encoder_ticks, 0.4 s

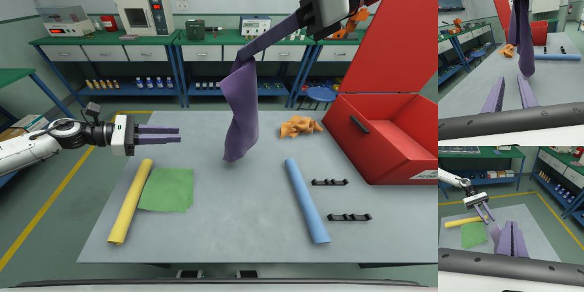R joints 118 50 -92 100 -56 52 -15, 518 -59 1197, 35 74 -57, 91 -43 0, 2. L joints 62 70 -75 105 -31 35 -80, 497 140 968, 32 -90 -31, -94 -34 0, 31. Torso joints 332. Base. Head 0 48. Camera 149 0 1299, 67 0 -74, 0 -100 0
3388,2621,1005,3187,1413,2641,1877,2,2750,2843,1189,3246,1696,2450,1139,31,332,0,0,2048,2047,2595

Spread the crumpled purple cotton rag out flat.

3390,2619,1008,3183,1416,2646,1877,0,2743,2840,1190,3245,1711,2448,1150,30,332,0,0,2048,2046,2595
